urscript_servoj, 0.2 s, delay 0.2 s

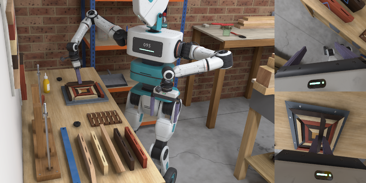R joints 44 115 -75 121 -79 64 46, 195 -487 97, -13 12 -98, -68 -74 0, 19. L joints 107 56 -117 118 -87 75 -121, 399 250 138, 0 0 -100, 0 -100 0, 128. Torso joints 363. Base. Camera 1782 768 957, -81 -41 -42, -47 88 6
servoj([0.7658, 2.0060, -1.3005, 2.1053, -1.3828, 1.1234, 0.8057]) # right
rq_move(218) # right
servoj([1.8744, 0.9728, -2.0419, 2.0508, -1.5188, 1.3011, -2.1092]) # left
rq_move(0) # left
set_torso([0.363])
set_base([0.000, 0.000, 0.0000])

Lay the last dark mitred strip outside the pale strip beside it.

servoj([0.7894, 1.7168, -1.1628, 2.1956, -1.5313, 1.2733, 1.2096]) # right
rq_move(255) # right
servoj([1.8727, 0.9737, -2.0428, 2.0512, -1.5207, 1.2986, -2.1092]) # left
set_torso([0.364])
set_base([0.000, 0.000, 0.0001])
